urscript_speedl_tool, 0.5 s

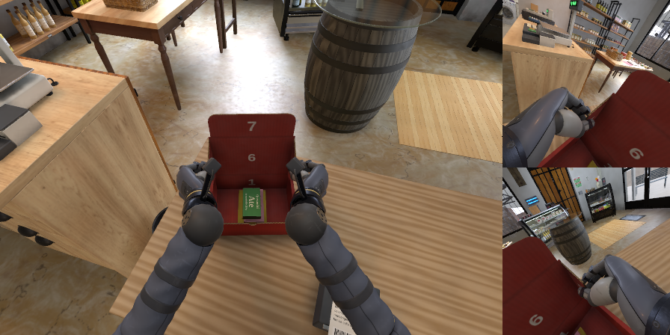R 113 504 391, -38 56 74, 89 -1 46, 0, tips 17 39 124, 21 56 126, 4 53 126, -13 51 121, -28 50 109. L -108 503 388, 35 55 75, 90 1 -43, 0, tips 17 -40 125, 21 -57 127, 4 -54 126, -13 -48 121, -28 -49 109. Base. Head 0 52. Camera 1480, 0 79 62, 100 0 0

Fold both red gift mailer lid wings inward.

speedl(in_tool([-0.095, -0.039, -0.012, -0.11, 0.27, -0.08]), a=5) # right
rq_move(255) # right
set_thumb([-0.001, -0.002, 0.001]) # right
set_index([0.000, 0.000, 0.000]) # right
set_middle([0.000, 0.000, 0.000]) # right
set_ring([0.000, 0.000, 0.000]) # right
set_little([0.000, 0.000, 0.000]) # right
speedl(in_tool([-0.096, 0.040, -0.015, 0.19, 0.51, 0.16]), a=5) # left
rq_move(254) # left
set_thumb([-0.003, 0.001, 0.002]) # left
set_index([0.000, 0.000, 0.000]) # left
set_middle([0.000, 0.000, 0.000]) # left
set_ring([0.000, 0.000, 0.000]) # left
set_little([0.000, 0.000, 0.000]) # left
set_base([0.000, 0.000, 0.000])
set_head([0.00, 0.00])
